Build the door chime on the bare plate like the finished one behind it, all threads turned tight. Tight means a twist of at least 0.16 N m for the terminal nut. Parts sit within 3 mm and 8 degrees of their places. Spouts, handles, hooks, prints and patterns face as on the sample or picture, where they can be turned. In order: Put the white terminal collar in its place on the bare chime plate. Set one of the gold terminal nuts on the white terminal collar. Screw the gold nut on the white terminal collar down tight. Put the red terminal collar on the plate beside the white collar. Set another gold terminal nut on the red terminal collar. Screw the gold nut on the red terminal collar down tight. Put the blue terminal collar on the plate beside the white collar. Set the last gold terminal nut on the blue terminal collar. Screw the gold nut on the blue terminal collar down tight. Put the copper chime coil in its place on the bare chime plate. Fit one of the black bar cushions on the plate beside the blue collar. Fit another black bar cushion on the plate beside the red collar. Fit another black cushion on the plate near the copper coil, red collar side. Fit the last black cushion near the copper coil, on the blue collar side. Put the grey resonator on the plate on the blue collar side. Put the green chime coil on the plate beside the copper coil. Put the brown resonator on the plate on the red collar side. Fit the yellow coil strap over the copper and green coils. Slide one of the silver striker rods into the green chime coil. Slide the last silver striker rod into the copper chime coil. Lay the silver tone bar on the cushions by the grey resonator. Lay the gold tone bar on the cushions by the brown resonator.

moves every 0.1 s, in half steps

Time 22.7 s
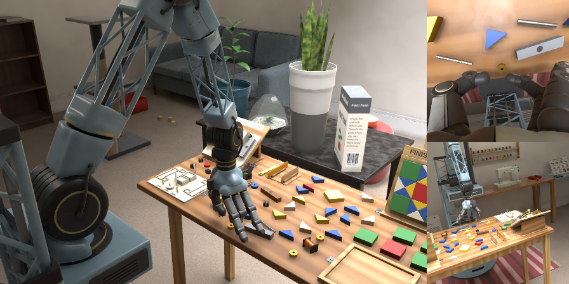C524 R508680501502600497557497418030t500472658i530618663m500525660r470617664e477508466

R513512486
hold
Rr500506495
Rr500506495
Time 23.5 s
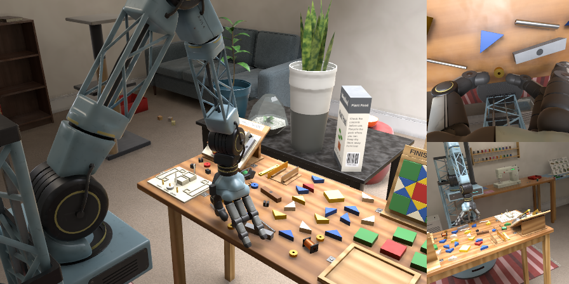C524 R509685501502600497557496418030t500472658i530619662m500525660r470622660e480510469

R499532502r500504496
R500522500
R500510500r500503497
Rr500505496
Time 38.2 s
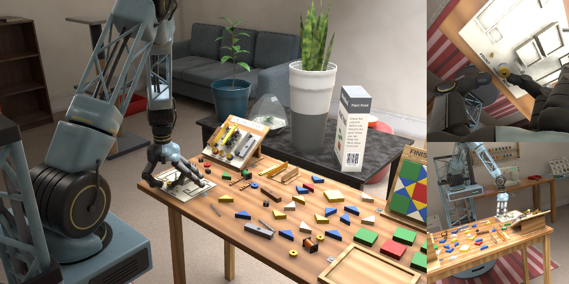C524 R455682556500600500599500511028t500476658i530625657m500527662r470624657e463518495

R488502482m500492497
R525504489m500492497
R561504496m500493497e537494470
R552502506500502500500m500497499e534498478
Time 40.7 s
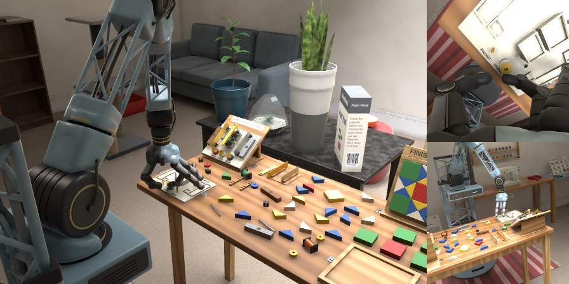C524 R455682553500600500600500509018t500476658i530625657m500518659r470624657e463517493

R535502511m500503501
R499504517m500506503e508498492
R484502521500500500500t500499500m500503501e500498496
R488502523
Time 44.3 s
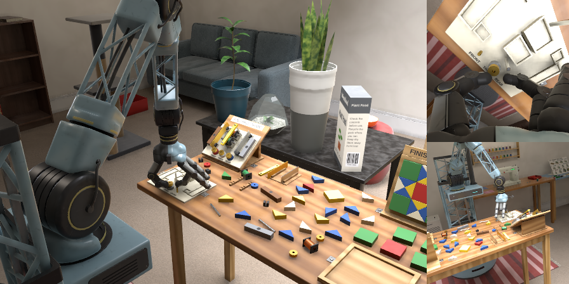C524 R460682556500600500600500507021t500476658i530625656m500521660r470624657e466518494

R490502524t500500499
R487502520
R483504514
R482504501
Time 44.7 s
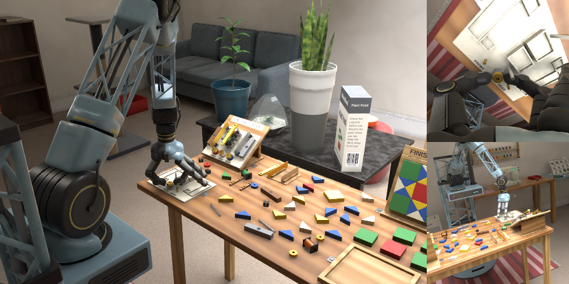C524 R457683560500600500600500507023t500475658i530625656m500522660r470624657e464519496

R484502486
R486502476m500498499
R488502473e497480477
R486504476m500494498
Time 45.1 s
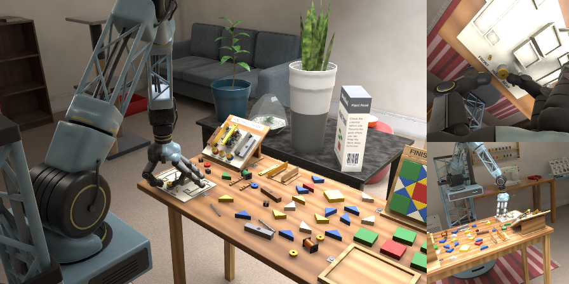C524 R455682556500600500600500507028t500476657i530625656m500527662r470624657e463518495

R483502479m500492497
R503504484m500492497
R547502492m500493498
R562504503
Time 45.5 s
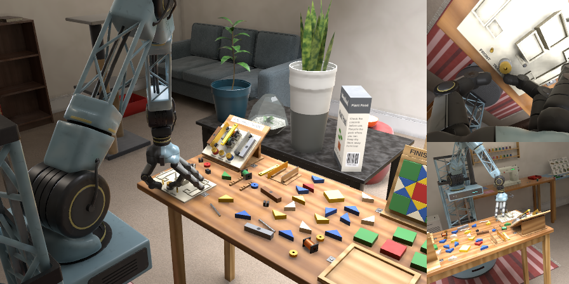C524 R457682553500600500600500507020t500476657i530625657m500520659r470624657e464517493

R532502512500502500500m500501501
R495504515m500505502
R484502521m500504501
R490502524
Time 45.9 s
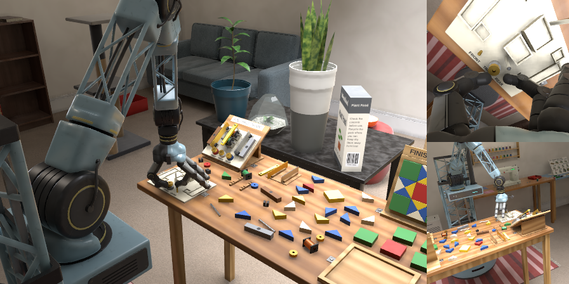C524 R460682556500600500600500506022t500475658i530625656m500521660r470624657e466518494

R491504526
R487504520t500501500
R484502512
R483502499t500501500
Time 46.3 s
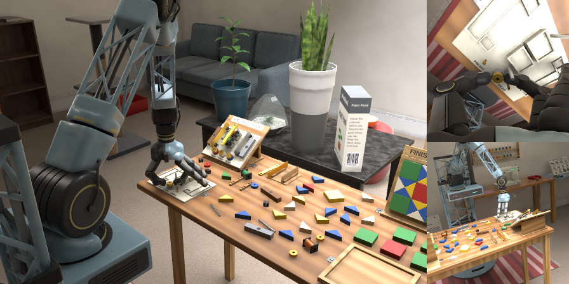C524 R457683560500600500600500506023t500475658i530625656m500522660r470624657e464519496

R484502486
R486502478
R487502475
R486504476m500494499e497484477
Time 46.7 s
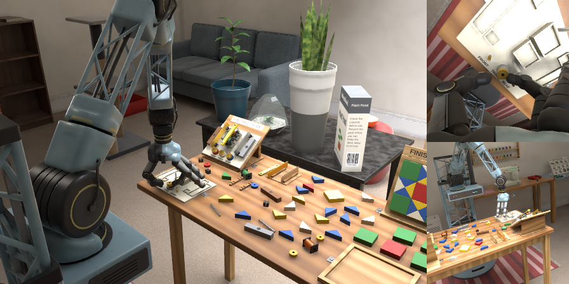C524 R455682556500600500600500506028t500476658i530625656m500527661r470624657e462518495

R483504479
R483504484m500493498
Rm500494498
hold
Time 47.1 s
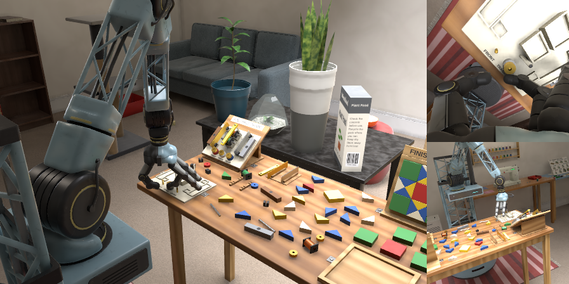C524 R452683553500600500600500506021t500476658i530625656m500520660r470624657e461517494

R500502500m500501500
Rm500502501
hold
Rm500502501
R520502500500502500500m500501500
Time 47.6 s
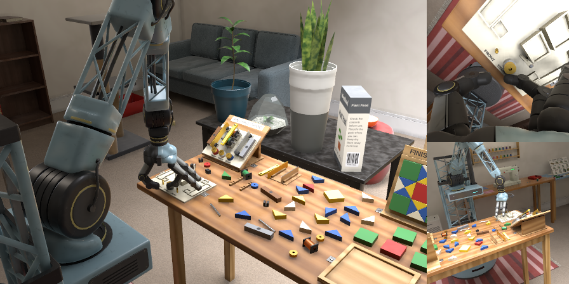C524 R453683553500600500600500506022t500476658i530625656m500521660r470624657e461517494

R557502499
R565504502
R533504510
R498506514m500505503
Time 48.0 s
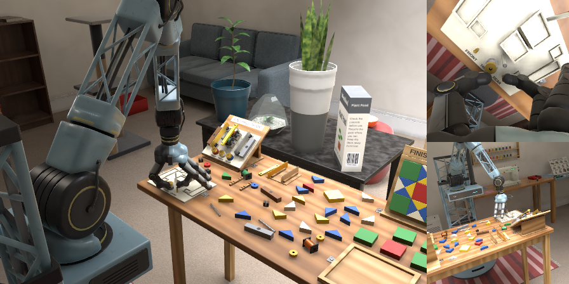C524 R461683555500600500600500505022t500476658i530625656m500521660r470624657e467518493

R486502522m500502501
R489502526
R490502528
R487504520
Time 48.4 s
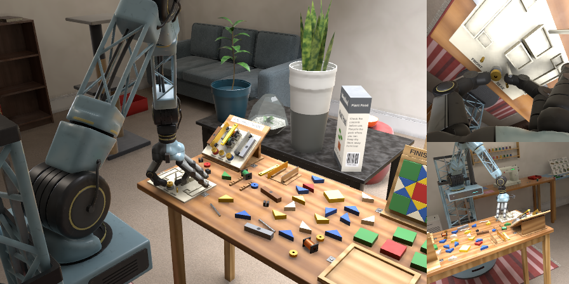C524 R459683558500600500600500505025t500474658i530625656m500522660r470624657e465519495

R484502512
R483502499
R484502486
R486502476m500498499
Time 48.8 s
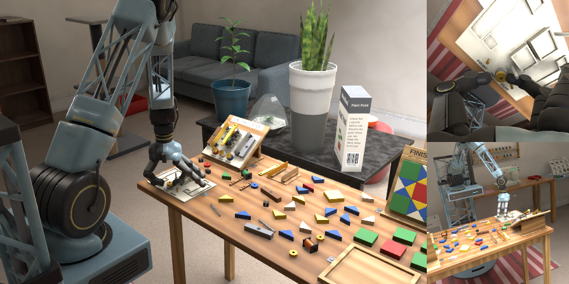C524 R456683558500600500600500505027t500475658i530625656m500526661r470624657e463519496

R487504475
R486504476m500494498
R482504481m500493498
R497502488m500493498
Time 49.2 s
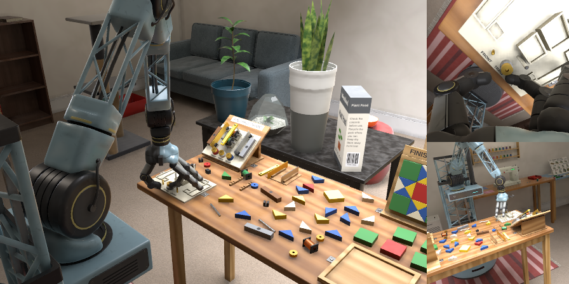C524 R453683554500600500600500505024t500476658i530625656m500523660r470624657e461517494

R530502500500500500500m500494498e525494478
R548502510
R534502517499502502500m500501500
R507502518m500503501
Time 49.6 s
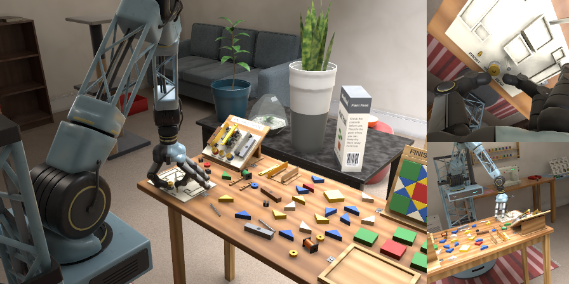C524 R460683556499600500600501504021t500475658i530625656m500520659r470624657e466518493

R496502518
R496502518
R493502516
R489504515t500502499
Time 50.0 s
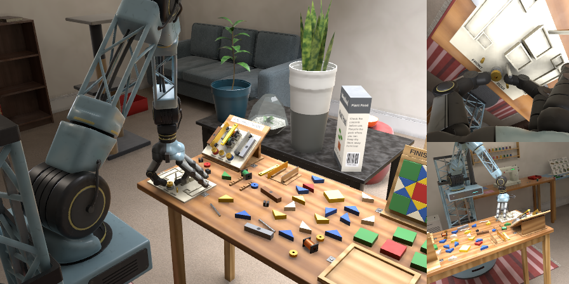C524 R459683559500600500600500504024t500475658i530625656m500522660r470624657e466519495

R484504511
R481502498t500502499
R482502486t500501500
R486502476
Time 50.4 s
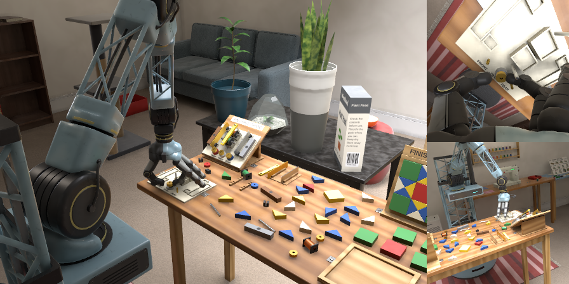C524 R456683558500600500600500504027t500476658i530625656m500526661r470624657e464519496

R488504473m500496499
R487504475t500499500m500494498
R483502479m500493497
R499502488m500492497
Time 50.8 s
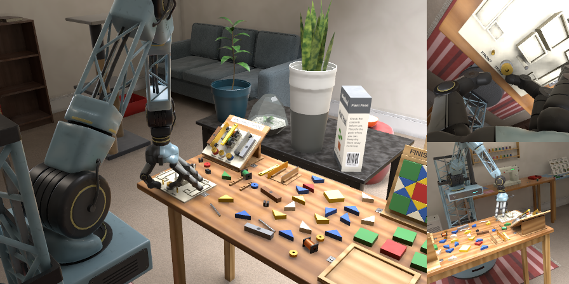C524 R453683554499600500600501504024t500476657i530625656m500523660r470624657e462517494

R531502498
R546504509500502500500m500496499
R532504516m500500501
R507502518m500502501
